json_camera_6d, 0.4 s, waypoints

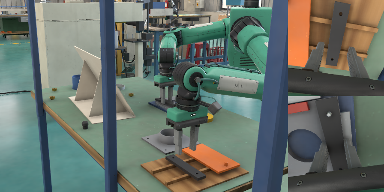R 105 20 1525, 1 96 27, -84 15 -52, 29. L 119 147 934, -1 96 28, -85 13 -50, 42. Base. Camera 1262, 1 -96 -28
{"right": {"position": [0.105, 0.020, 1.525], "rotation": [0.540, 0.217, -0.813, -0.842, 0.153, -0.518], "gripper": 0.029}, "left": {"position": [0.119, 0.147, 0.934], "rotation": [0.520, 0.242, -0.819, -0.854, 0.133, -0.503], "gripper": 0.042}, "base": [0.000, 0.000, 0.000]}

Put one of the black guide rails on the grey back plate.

{"right": {"position": [0.105, 0.024, 1.526], "rotation": [0.533, 0.223, -0.816, -0.846, 0.151, -0.511], "gripper": 0.000}, "left": {"position": [0.118, 0.148, 0.935], "rotation": [0.521, 0.248, -0.817, -0.854, 0.136, -0.503], "gripper": 0.042}, "base": [0.000, 0.000, 0.000]}
